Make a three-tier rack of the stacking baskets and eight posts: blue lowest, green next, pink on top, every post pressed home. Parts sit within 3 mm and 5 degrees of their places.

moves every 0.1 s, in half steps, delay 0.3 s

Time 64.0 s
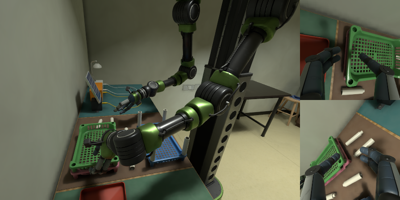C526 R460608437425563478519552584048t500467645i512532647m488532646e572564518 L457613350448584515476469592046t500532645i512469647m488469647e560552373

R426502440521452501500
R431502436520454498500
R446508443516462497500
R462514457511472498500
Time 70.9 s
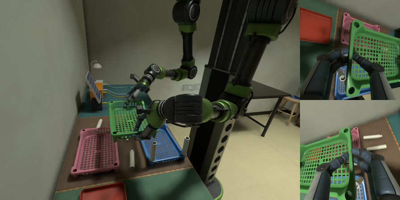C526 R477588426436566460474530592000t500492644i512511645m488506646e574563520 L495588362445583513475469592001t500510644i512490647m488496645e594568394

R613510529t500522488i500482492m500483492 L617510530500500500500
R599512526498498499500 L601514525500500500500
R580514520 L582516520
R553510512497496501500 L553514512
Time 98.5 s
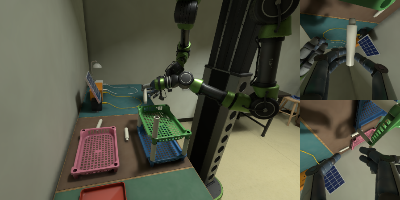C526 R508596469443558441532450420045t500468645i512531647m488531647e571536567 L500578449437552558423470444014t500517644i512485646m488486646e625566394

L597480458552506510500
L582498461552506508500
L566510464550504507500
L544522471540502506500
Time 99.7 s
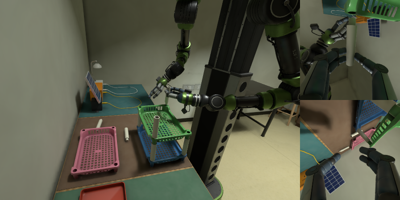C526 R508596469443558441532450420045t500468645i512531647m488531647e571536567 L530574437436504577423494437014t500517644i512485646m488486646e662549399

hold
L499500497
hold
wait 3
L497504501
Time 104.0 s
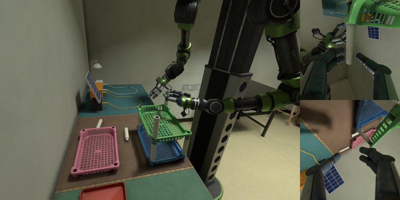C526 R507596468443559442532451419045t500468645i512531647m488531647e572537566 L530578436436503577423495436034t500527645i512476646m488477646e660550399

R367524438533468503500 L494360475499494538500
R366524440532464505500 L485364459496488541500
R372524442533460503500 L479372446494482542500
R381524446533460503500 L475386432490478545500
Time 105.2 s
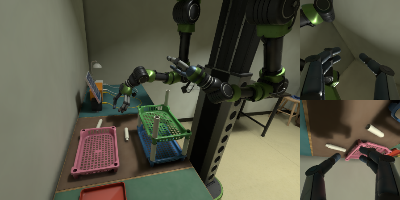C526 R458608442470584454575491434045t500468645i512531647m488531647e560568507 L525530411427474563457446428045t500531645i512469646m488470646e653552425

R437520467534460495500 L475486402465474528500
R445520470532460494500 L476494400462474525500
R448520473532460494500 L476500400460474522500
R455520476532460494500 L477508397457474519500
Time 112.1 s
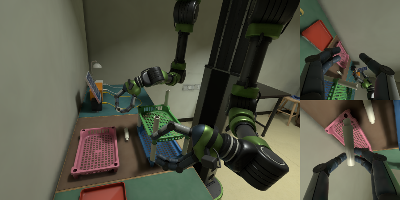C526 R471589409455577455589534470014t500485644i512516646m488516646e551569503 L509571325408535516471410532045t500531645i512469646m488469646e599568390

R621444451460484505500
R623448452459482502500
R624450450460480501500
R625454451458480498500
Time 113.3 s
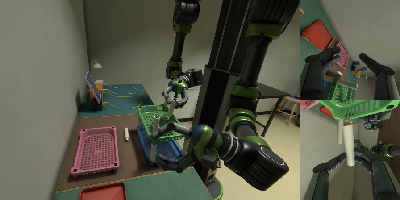C526 R529566385473528408596515476014t500485644i512516646m488516646e547567516 L509571325408535516471410532045t500531645i512469646m488469646e599568390

R547550493474492491500
R523540500485496495500
hold
Rt500521490i500479490
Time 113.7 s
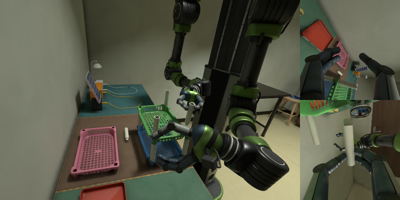C526 R544570380480508402598503480014t500485644i512516646m488516646e545568513 L509571325408535516471410532045t500531645i512469646m488469646e599568390

R503502503
hold
hold
R499504502
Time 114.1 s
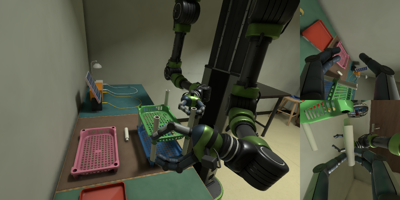C526 R546574380482504402598500482014t500485644i512516646m488516646e545568512 L509571325408535516471410532045t500531645i512469646m488469646e599568390

R499510502497500501500
R499512502
R499512502
R501512503
R501514503
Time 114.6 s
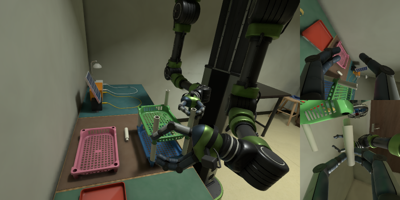C526 R546574380482503402598500482014t500485644i512516646m488516646e545568513 L509571325408535516471410532045t500531645i512469646m488469646e599568390

R501516503
R501520503
R501524503
R501526503
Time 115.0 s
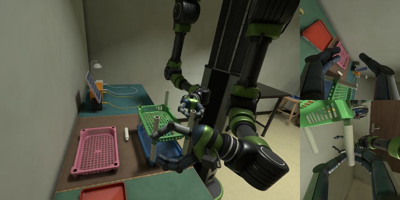C526 R546577380482502402598500482014t500485644i512516646m488516646e545568512 L509571325408535516471410532045t500531645i512469646m488469646e599568390

R501526503
R501528503
R499528502
R499524502t500524488i500481492m500480491
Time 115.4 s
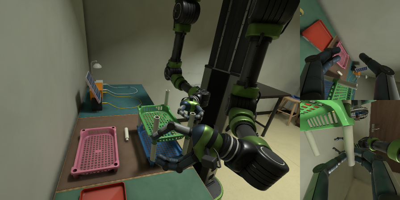C526 R546579380482501402598500482014t500485644i512516646m488516646e545568512 L509571325408535516471410532045t500531645i512469646m488469646e599568390

R499516504
R499506504
R499498502
R499492502
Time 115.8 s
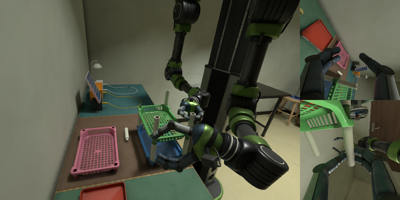C526 R546580380481500402598500481014t500485644i512516646m488516646e545568511 L510570325408535516471410532045t500531645i512469646m488469646e599568390

R499492502
R501492503
hold
hold
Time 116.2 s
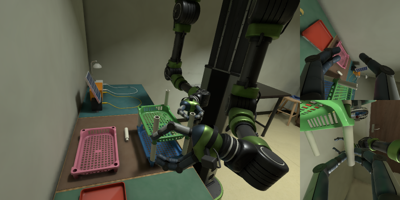C526 R546579380482502402598500482014t500485644i512516646m488516646e545568512 L509571325408535516471410532045t500531645i512469646m488469646e599568390

hold
hold
R501502503t500518492i500485494m500485494
R501506503t500506497i500495498m500495498
Rt500499500i500501500m500501500
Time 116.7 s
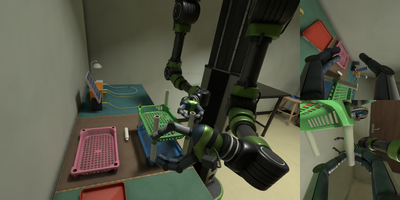C526 R546579380482503402598500482014t500485644i512516646m488516646e545568512 L509571325408535516471410532045t500531645i512469646m488469646e599568390

Rt500498500i500502500m500502500
Rt500497500i500503500m500503500
R501496504t500496500i500504500m500504500
R503486520501498498500t500486501i500512500m500512500
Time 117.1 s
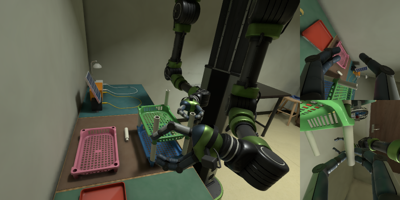C526 R546579380482502402598500482017t500483644i512518646m488517647e545568512 L509571325408535516471410532045t500531645i512469646m488469646e599568390

R504476535504498495500
R501472540513492488500m500509500
R491472537524486481500
R467466535531482479500
R445458536534482480500
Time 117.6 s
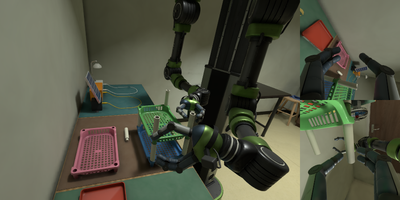C526 R546578382482503402598500482038t500472645i512527647m488527647e544568514 L509571325408535516471410532045t500531645i512469646m488469646e599568390

R418446535534486487500
R396440536531492496500
R381440532526498505500
R373442530521504512500
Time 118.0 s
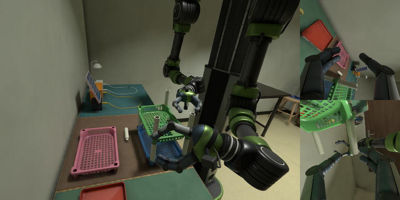C526 R542574387491520402599492489045t500468645i512531647m488531647e543566523 L509571325408535516471410532045t500531645i512469646m488469646e599568390

R370446526520510516500
R367450523519514517500
R365454522521514520500
R363458522522516523500
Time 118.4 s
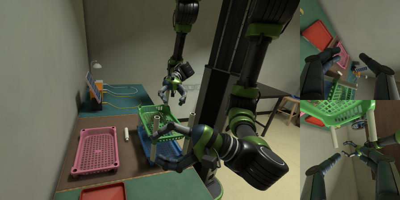C526 R525565392494535406599492491045t500468645i512531647m488531647e551565526 L509571325408535516471410532045t500531645i512469646m488469646e599568390

R363464522524516523500
R361470521528516523500
R360480523533514520500
R362490526538512518500
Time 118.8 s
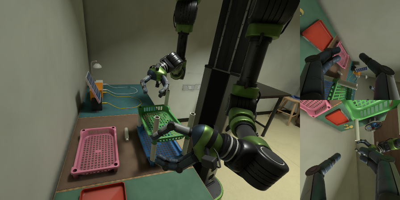C526 R503558395484544411599504484045t500468645i512531646m488531647e556567517 L509571325408535516471410532045t500531645i512469646m488469646e599568390

R369510528542510515500
R382528528547508510500
R405552530549506505500
R425570531549502498500
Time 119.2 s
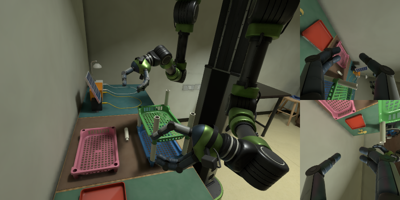C526 R481555398473555421596518479045t500468645i512531646m488531647e552569503 L509571325408535516471410532045t500531645i512469646m488469646e599568390

R453592532549498492500
R474608533549496488500
R495620532548494485500
R512628532546492482500
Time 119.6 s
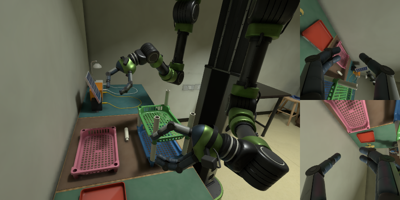C526 R464562402468572438595527482045t500468645i512531646m488531647e545569493 L509571325408535516471410532045t500531645i512469646m488469646e599568390

R525630530543490481500
R534632529541488479500
R543632530540488478500
R547632529538488477500
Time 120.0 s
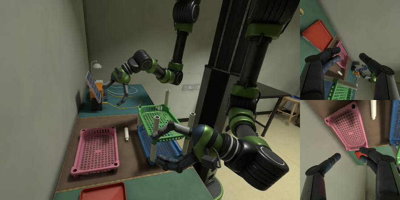C526 R461581407476588458597523492045t500468645i512531646m488531647e543568491 L509571325408535516471410532045t500531645i512469646m488469646e599568391

R551632529537488479500
R552628527535488478500
R546610520527490482500
R535588516520492486500
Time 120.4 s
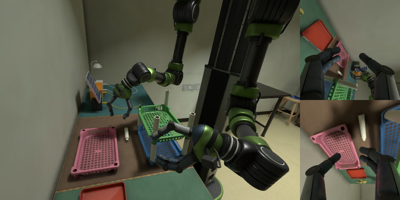C526 R467602412488597478599513502045t500468645i512531646m488531647e543568491 L509571325408535516471410532045t500531645i512469646m488469646e599568391

R520554509
R511528506
hold
hold
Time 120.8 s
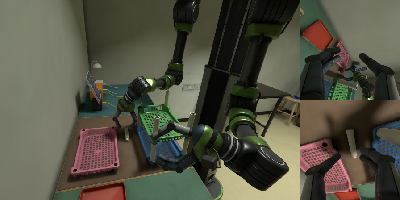C526 R475620416499600494600502509045t500468645i512531646m488531647e543568491 L509571325408535516471410532045t500531645i512469646m488469646e599568391

hold
hold
R500512500t500505500i500495500m500495500
R500524500502500501500
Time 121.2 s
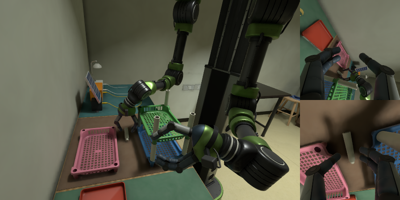C526 R476624416501600496599500510045t500468645i512531646m488531647e543568491 L509571325408535516471410532045t500531645i512469646m488469646e599568391

R500534500i500495500m500495500
R501534503t500504500i500495500m500495500
R501530503t500504500i500495500m500495500
R501522503t500504500i500495500m500495500
R501514503t500504500i500495500m500495500
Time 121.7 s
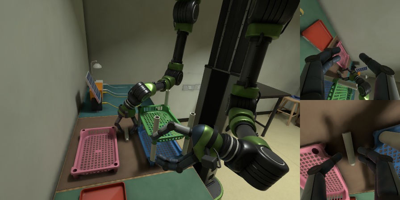C526 R476627416501600497599500510037t500473645i512526646m488527647e543568490 L509571325408535516471410532045t500531645i512469646m488469646e599568390

Rt500504500i500495500m500495500
Rt500504500i500495500m500495500
Rt500504500i500495500m500495500
Rt500504500i500495500m500494500
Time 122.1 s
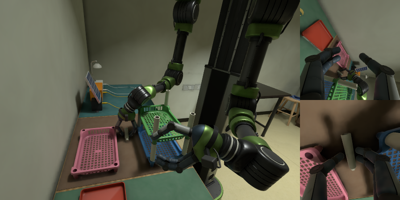C526 R476631416501600497599500510027t500477645i512521646m488521647e543568490 L509571325408535516471410532045t500531645i512469646m488469646e599568391

Rt500499500i500495500m500499500
Rt500501500i500499500m500498499
Rt500510496i500493497m500491496
Rt500521491i500487494m500484493
